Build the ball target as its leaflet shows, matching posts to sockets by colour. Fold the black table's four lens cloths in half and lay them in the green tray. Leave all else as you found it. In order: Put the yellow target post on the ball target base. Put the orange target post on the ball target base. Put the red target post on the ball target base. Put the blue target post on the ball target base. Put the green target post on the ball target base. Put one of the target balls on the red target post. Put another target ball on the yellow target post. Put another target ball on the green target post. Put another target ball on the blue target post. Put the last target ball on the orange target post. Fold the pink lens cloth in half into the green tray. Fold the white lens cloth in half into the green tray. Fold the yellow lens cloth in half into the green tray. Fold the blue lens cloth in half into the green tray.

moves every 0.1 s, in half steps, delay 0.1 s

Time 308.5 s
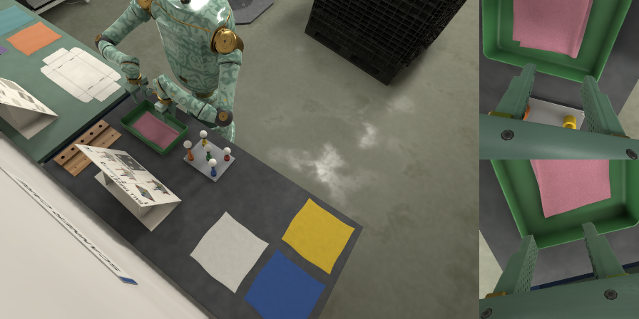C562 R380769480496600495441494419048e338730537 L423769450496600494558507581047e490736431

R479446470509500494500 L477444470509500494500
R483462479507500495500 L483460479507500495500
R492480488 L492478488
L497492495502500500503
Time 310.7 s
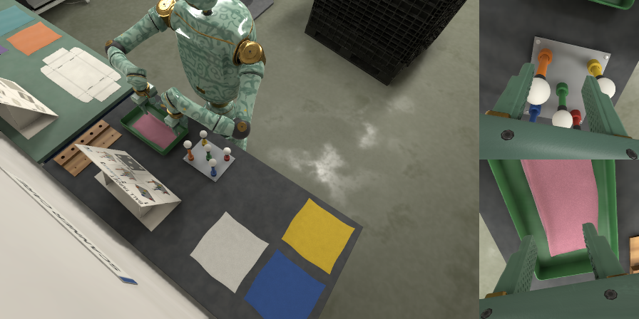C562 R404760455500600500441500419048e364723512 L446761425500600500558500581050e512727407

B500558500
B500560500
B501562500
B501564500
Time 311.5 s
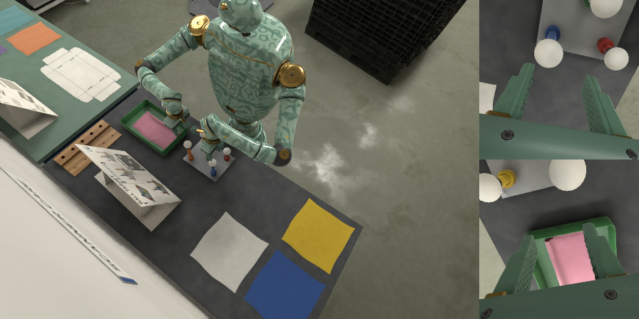C562 R445760424500600500441500419048e404723481 L487761394500600500558500581050e553727376

B500566500
B501566500
B501564500
B501563500
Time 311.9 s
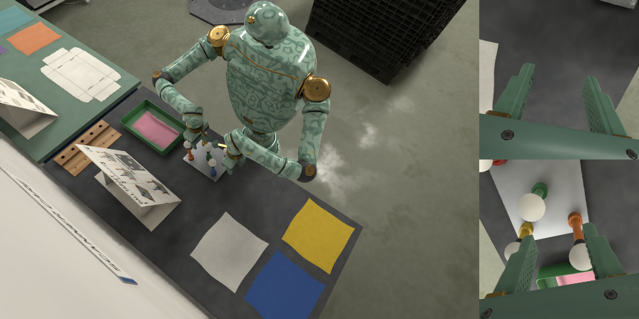C562 R467760407500600500441500419048e427723465 L509760377500600500558500581050e576727360

B501561500
B501559500
B501556500
B500553500
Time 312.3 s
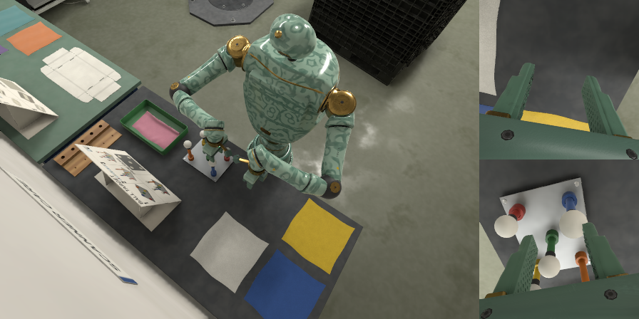C562 R487760392500600500441500419048e447723449 L529761362500600500558500581050e596727344

B500550500
B501546500
B501543500
B500539500
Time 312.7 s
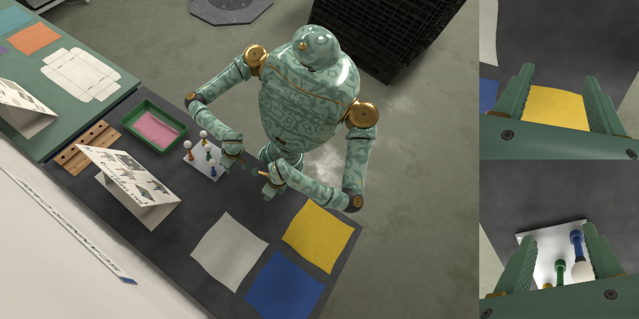C562 R506760378500600500441500419048e468723434 L548761347500600500558500581050e617727329

B500535500
B500530500
B500525500
B501521500
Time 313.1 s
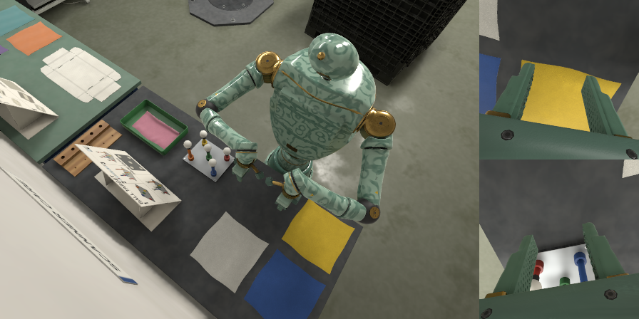C562 R517760370500600500441500419048e476723428 L559761340500600500558500581050e625727323

B501516500
B500511500
B500506500
L499498504
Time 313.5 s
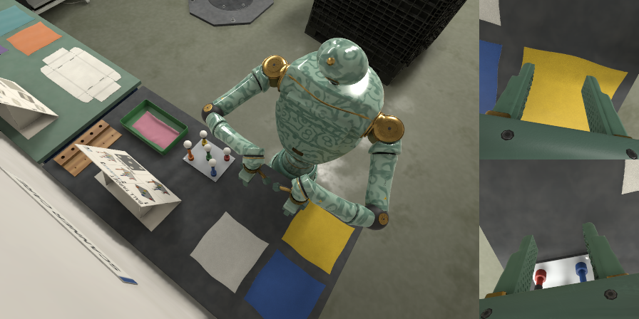C562 R522761365500600500441500419048e482723423 L564761335500600500558500581050e631727318

hold
hold
hold
hold
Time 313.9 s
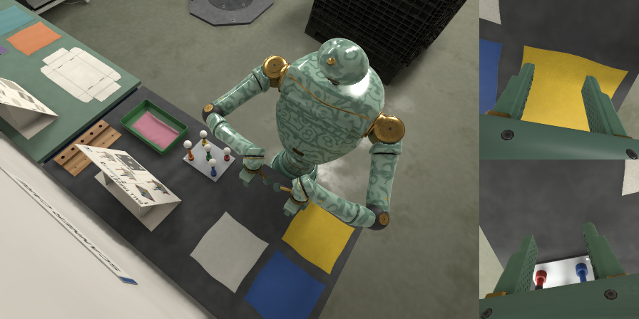C562 R522761365500600500441500419048e482723423 L564761335500600500558500581050e631727318

R488516486500500500497 L488516488500500500495
R475536469500500500490 L472536473500500500488e488520510
R462554453 L459556456
R453562443498500500493 L453564447500500500493
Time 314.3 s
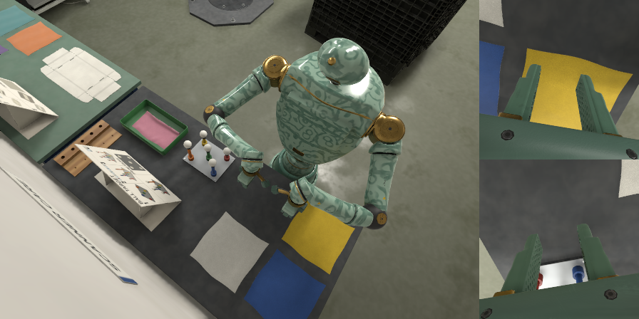C562 R519765361500600501441500419038e485728422 L561765332500600500558500581038e628731320

R452568439 L449570444
R450570438498500502494 L447572444498500502493
R450570438 L447572444
R450570440498500502493 L449572444498500502493
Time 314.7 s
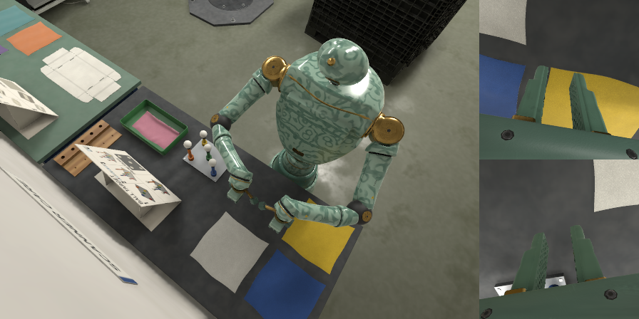C562 R510778350501600501441501419025e491735419 L551778321501600501558499581024e621738326

R452570441 L451572447
R453570443 L454574449
R467572460 L466574462
R480570478 L481572478
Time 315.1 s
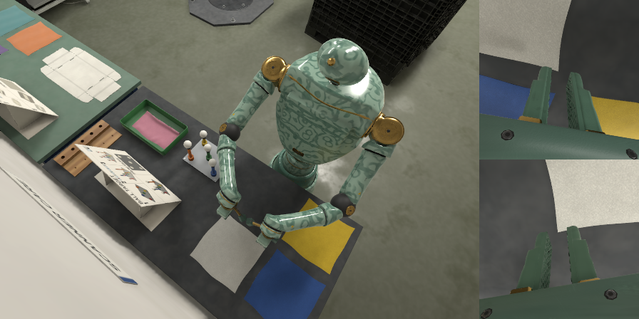C562 R500793338501600501441502419018e502737409 L541794311501600502558498581017e608740334

R492560490 L492560490
R497546495 L496546497
R500526500 L500524500
L502508500
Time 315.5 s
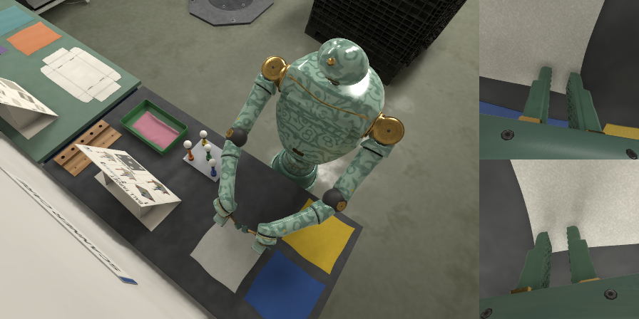C562 R497806335501600501441501419018e508737405 L538807308500600501558499581017e602740338

hold
hold
L500500500
R500502500 L500502500
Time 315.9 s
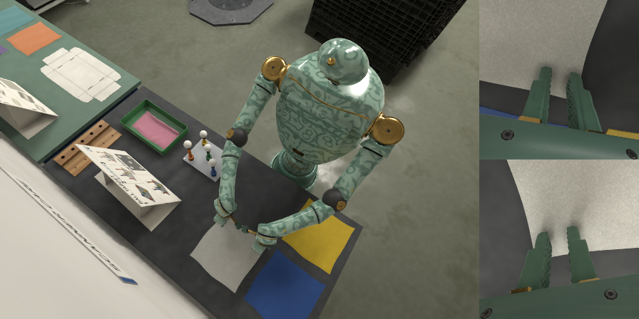C562 R497807335500600500441500419018e508738405 L538808308500600500558500581017e603740338

L500502500
R502504500 L500502500
R500504500 L500504500
R500504500
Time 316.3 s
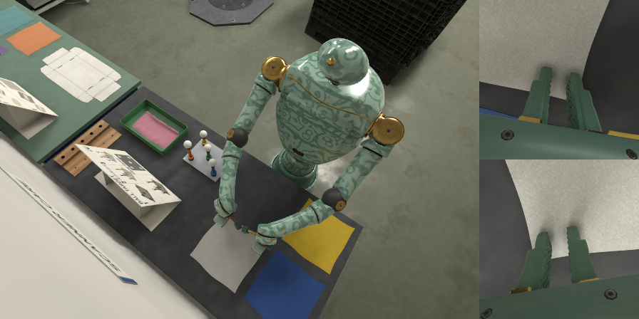C562 R497808335500600500441500419018e509737405 L538809308500600500558500581017e602740338

R500504500500500500497 L500504502
L500504502
L500504500
L500504500500500500497
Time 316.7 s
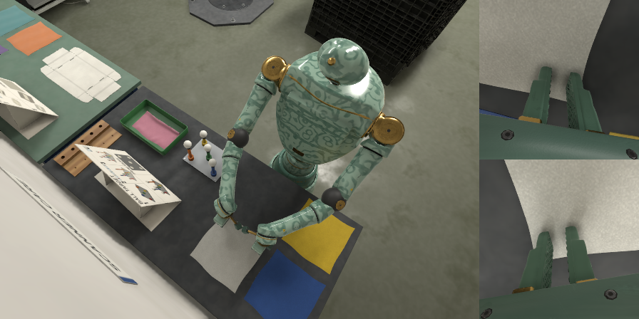C562 R497808335500600500441500419015e509737404 L538810308500600500558500581017e602740338

hold
hold
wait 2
R503504505 L504504503
R506504509 L506504509500500500503
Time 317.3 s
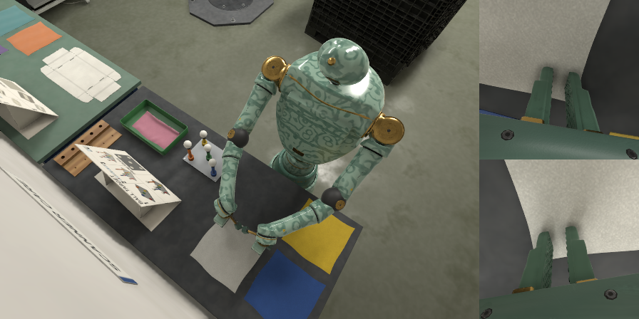C562 R497808335500600500441500419015e509737404 L538810308500600500558500581014e602740338

R511504516 L511504516
R518504525 L516504523
R523506530 L521504528500500500497
R524506535 L525504533
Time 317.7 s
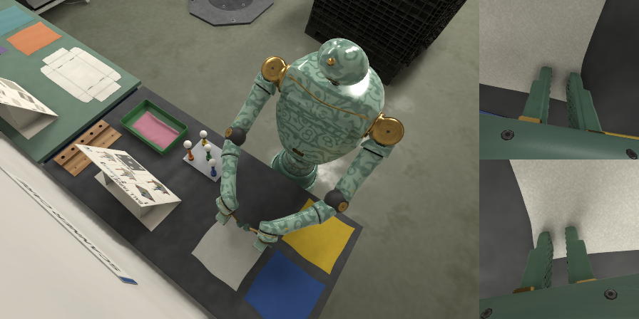C562 R500808338499600499441499419015e506742410 L541809311499600500558501581015e608745338

R526504537500500498503 L526504535
R526506537500500498503 L528506535
R526506537502500498497 L528506537502500498503
R528506539 L528506537
